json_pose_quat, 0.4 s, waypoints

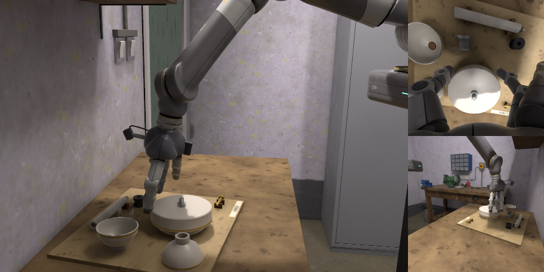R 752 -32 93, 20 -7 -98, -33 -94 0, 96, tips 0 -61 176, 30 125 157, 0 58 178, -30 125 157. Camera 856 937 482, -22 -94 -24, -97 23 1
{"arm": {"position": [0.752, -0.032, 0.093], "rotation": [0.018, 0.980, -0.167, 0.104], "gripper": 0.096, "thumb": [0.000, -0.061, 0.176], "index": [0.030, 0.125, 0.157], "middle": [0.000, 0.058, 0.178], "ring": [-0.030, 0.125, 0.157]}}

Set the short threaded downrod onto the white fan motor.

{"arm": {"position": [0.748, -0.030, 0.061], "index": [0.030, 0.126, 0.156], "ring": [-0.030, 0.126, 0.156]}}
